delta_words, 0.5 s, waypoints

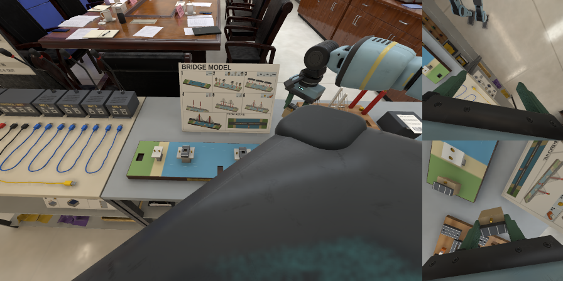R 323 426 500, -1 100 0, -60 -1 80, 50. L -419 210 -32, 0 100 0, -79 0 -62, 110. Base. Head -38 51. Camera 1391, 0 78 63, 100 0 0

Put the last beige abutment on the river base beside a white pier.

R left 137 up 8 near 54 ccw 31 close 10 L right 0 tipaway 0 B500500500
